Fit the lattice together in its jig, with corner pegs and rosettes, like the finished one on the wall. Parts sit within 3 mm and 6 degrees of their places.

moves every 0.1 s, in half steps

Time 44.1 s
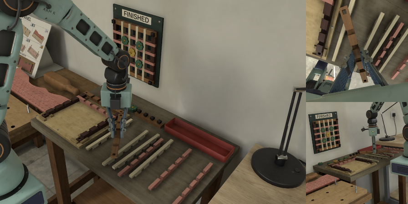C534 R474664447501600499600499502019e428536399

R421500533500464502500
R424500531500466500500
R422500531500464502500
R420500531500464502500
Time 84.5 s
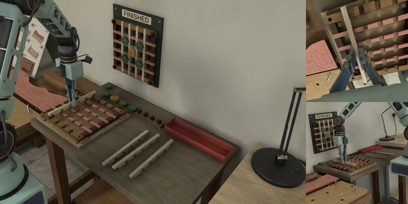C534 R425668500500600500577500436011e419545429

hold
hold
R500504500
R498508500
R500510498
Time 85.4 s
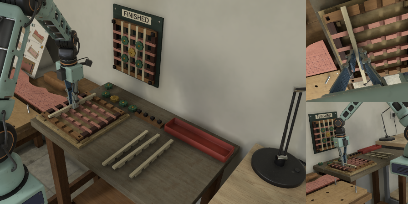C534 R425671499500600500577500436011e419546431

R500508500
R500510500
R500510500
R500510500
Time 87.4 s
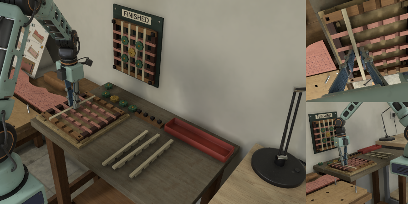C534 R426669499500600500577500436020e419546430

R537452467
R558472447
R571494434
R576500429
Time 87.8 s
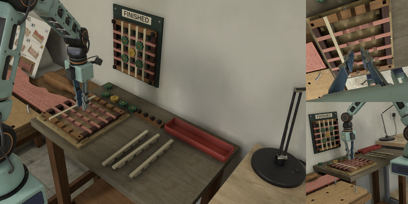C534 R439664487500600500577500436023e421540420

R576500429498498500500
R576500429
R574500429
R574500431
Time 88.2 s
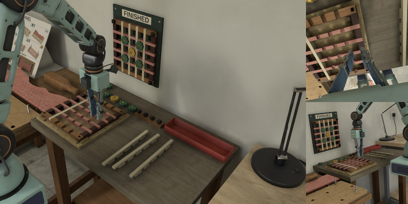C534 R456664471499600500578500437023e424538412

R576500429
R576500429
R576500431
R578500429500498498500
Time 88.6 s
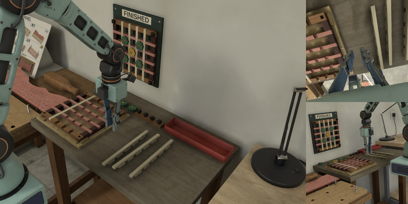C534 R473663456500600500578500437023e427537406

R573506433
R559516443
R547528458
R526532478
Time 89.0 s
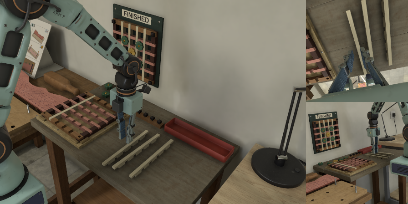C534 R485668445500600500578500438023e433538404

R509526493
R500514498
hold
hold
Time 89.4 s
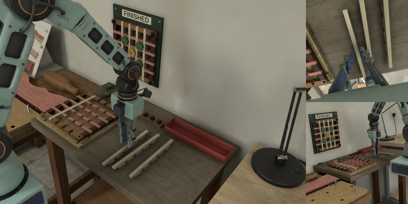C534 R485670444500600500578500438023e435539405

hold
R500508502
R500518500
R500522500
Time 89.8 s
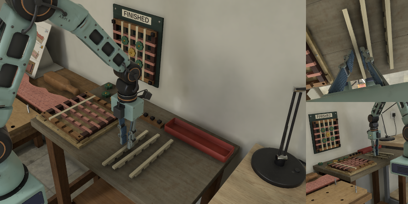C534 R485673444500600500578500438023e436540405

R500520500
R500518500
R500518500
R500510500
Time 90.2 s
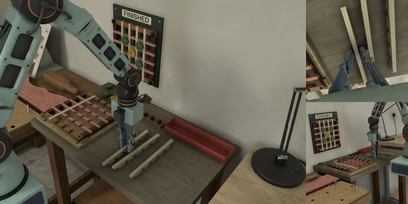C534 R485677444500600500578500438023e438541407

hold
hold
R500500500500500500483
hold
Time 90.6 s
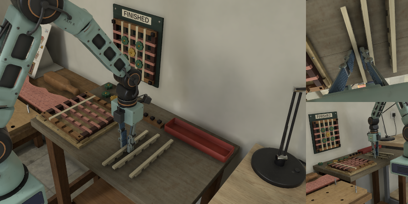C534 R485677444500600500578500438016e438542407

hold
hold
hold
hold
R500492500
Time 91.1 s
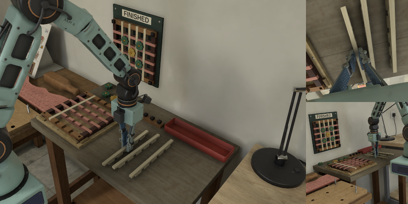C534 R485677444500600500578500438011e438542407

R500476500
R494456505
R485438513
R467444533
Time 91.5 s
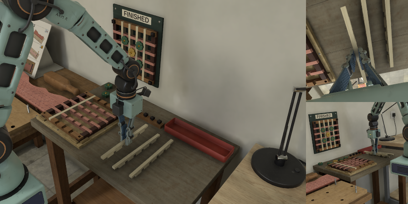C534 R484670445500600500578500438011e433538404

R443470555
R428490570
R424498571
R424500571500502502500
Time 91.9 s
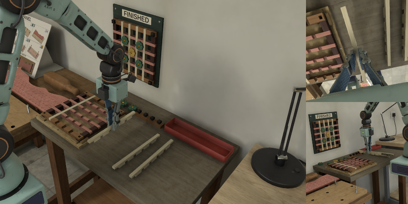C534 R469664459501600499578499438011e426537407

R426502571
R426502573
R424500571
R426498571
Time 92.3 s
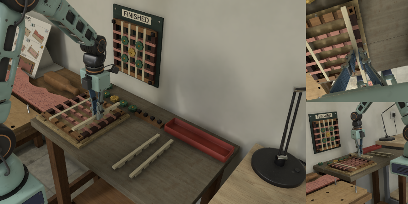C534 R453664475500600499578499437011e423538413

R424500571502502500500
R428502568
R435504562
R452512546
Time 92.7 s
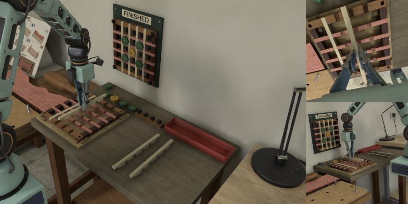C534 R437664490501600499577499436011e420541421

R474522524
R491520509
R498512502
hold
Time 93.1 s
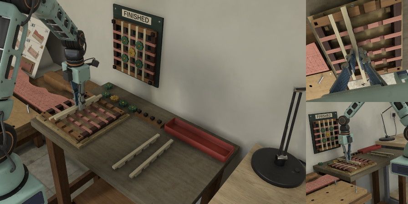C534 R433668493500600500577500436011e420543425

hold
hold
R500504500
R500508500
R500510500
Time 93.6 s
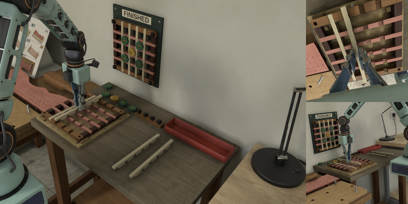C534 R433669493500600500577500436011e420543426

R500510500
R500510500
R500510500
R500508500
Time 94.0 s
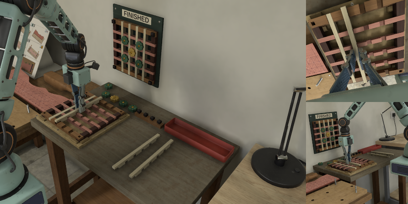C534 R433671493500600500577500436011e421544427

R500508500
R500508500
R500510500
R500510500
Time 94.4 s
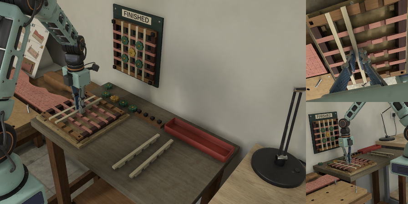C534 R433673493500600500577500436011e421545428

R500508500
R500506500
hold
hold
R500500500500500500500
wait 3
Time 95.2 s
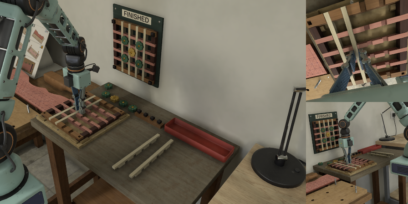C534 R433674493500600500577500436011e421545428

R500500500500500500510
R500500500500500500509
hold
hold
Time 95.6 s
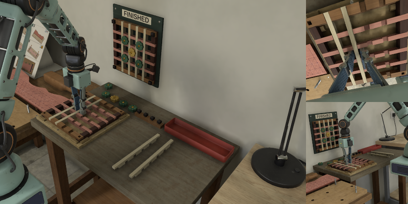C534 R433674493500600500577500436020e421545428

R500496500
R500484500
R506468495
R519452484
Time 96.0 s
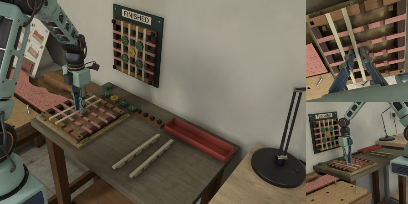C534 R434670493500600500577500436020e421544426

R535450469500500500503
R558470451
R573492437
R577500435498502500500
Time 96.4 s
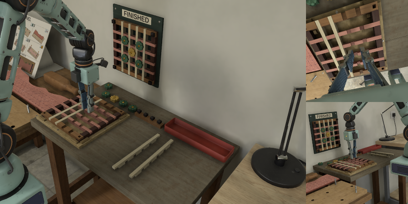C534 R445664483500600500577500436023e422539417

R579500433
R577500433
R579500433500502500500
R577500433
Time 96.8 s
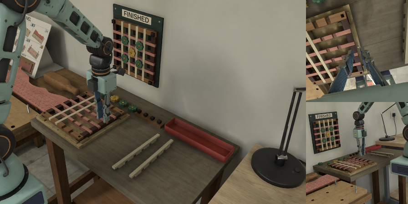C534 R463664468500600500576500435023e426538410

R579500433
R579500433
R577500435
R577500435500502498500
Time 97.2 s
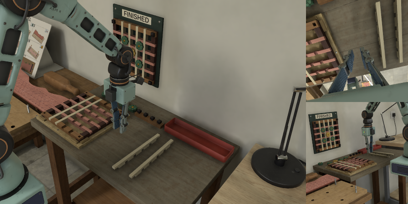C534 R480664453500600500576500435023e431538406

R575504435
R565516442
R551526457
R528530477
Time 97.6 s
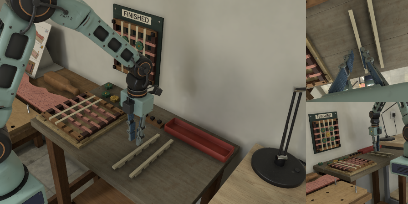C534 R494667441500600500576500434023e437540404

R509528493
R500516498
hold
hold
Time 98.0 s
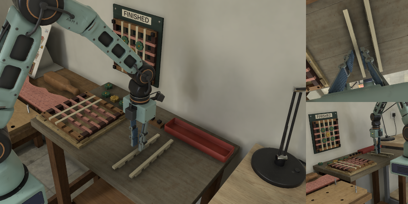C534 R495670440500600500576500435023e440541405

hold
R500508502
R500518500
R500522500
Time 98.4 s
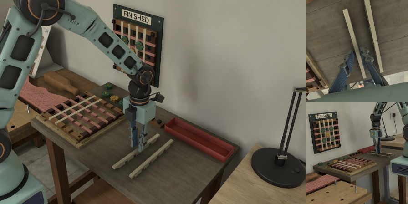C534 R495672440500600500576500434023e441542405

R500520500
R500518500
R500516500
hold
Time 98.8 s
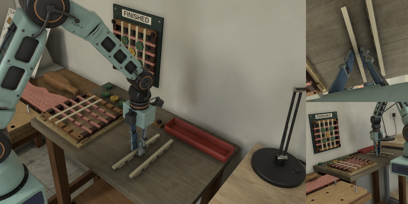C534 R495676440500600500576500434023e443543407

R500502500
R500500500500500500483
hold
hold
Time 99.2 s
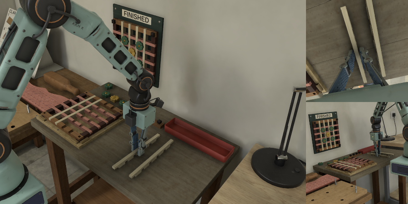C534 R495677440500600500576500434013e443544407

hold
hold
hold
R500498500
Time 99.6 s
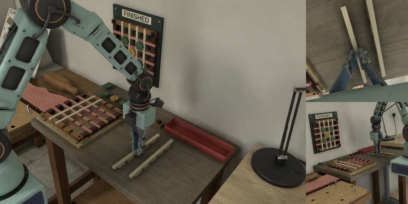C534 R495677440500600500576500434011e443544407

R500484500
R498466502
R491446509
R478438520
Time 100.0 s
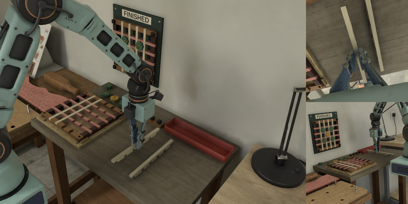C534 R494668442501600500576500434011e439541405

R453454542
R431482558
R423496567
R420500569500498502500
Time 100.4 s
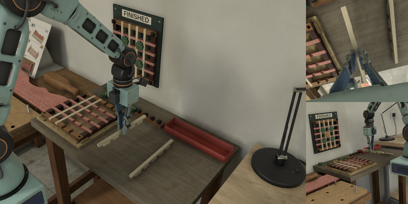C534 R479664454501600499576499435011e430538406

R420502569
R422500569
R423498567
R421500567500498500500
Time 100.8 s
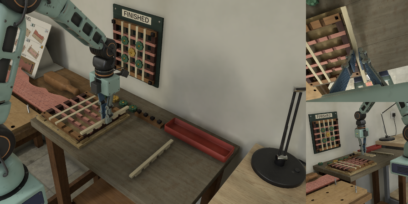C534 R462664469500600499576499435011e426538411

R420500569
R421502567
R429504560
R440508551502498502500
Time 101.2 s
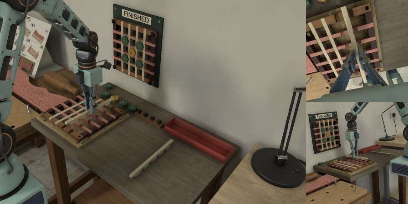C534 R445664483501600499577499436011e422540417

R463516533
R483522516
R494516505
R498506500
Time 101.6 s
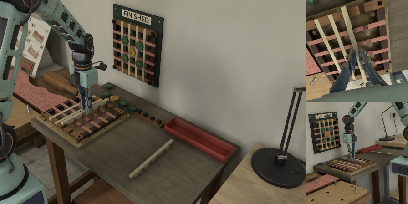C534 R441668486500600500577500436011e422541421

hold
hold
hold
R500504500
R500508500
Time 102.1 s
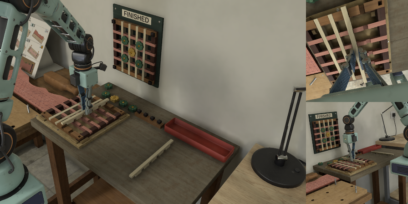C534 R441669486500600500577500436011e422542421

R500510500
R500510500
R500510500
R500510500
